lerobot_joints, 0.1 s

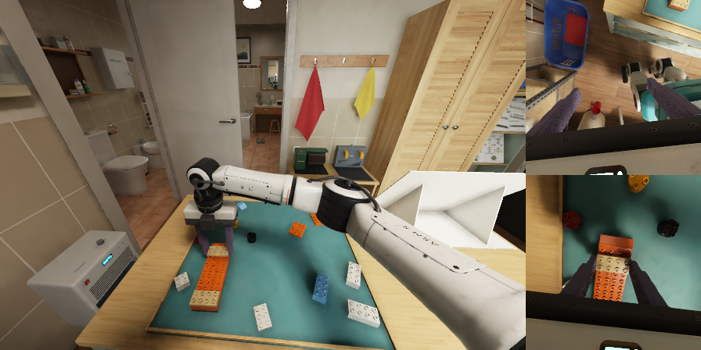R joints 82 8 -80 66 -101 95 79, 536 -24 52, -1 0 -100, -37 -93 0, 63. L joints 12 121 34 125 -37 103 -132, 232 292 324, 0 0 -100, 0 -100 0, 128. Torso joints 365. Base. Head -20 29. Camera 156 -31 501, 83 -29 -48, -34 -94 0
{"right_j1.pos": 82.1, "right_j2.pos": 7.7, "right_j3.pos": -80.2, "right_j4.pos": 65.6, "right_j5.pos": -100.5, "right_j6.pos": 95.0, "right_j7.pos": 78.8, "right_grip.pos": 49, "left_j1.pos": 11.9, "left_j2.pos": 121.2, "left_j3.pos": 33.8, "left_j4.pos": 125.2, "left_j5.pos": -36.6, "left_j6.pos": 103.1, "left_j7.pos": -131.5, "left_grip.pos": 100, "t1.pos": 364.7, "forward.pos": 0.0, "left.pos": 0.0, "turn_left.pos": 0.0, "pan.pos": -19.6, "tilt.pos": 28.6}

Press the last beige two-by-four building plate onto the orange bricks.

{"right_j1.pos": 81.7, "right_j2.pos": 7.9, "right_j3.pos": -80.3, "right_j4.pos": 65.9, "right_j5.pos": -100.8, "right_j6.pos": 94.5, "right_j7.pos": 79.0, "right_grip.pos": 39, "left_j1.pos": 11.8, "left_j2.pos": 121.3, "left_j3.pos": 33.8, "left_j4.pos": 125.2, "left_j5.pos": -36.6, "left_j6.pos": 103.1, "left_j7.pos": -131.5, "left_grip.pos": 100, "t1.pos": 364.7, "forward.pos": 0.0, "left.pos": 0.0, "turn_left.pos": 0.0, "pan.pos": -19.5, "tilt.pos": 28.6}
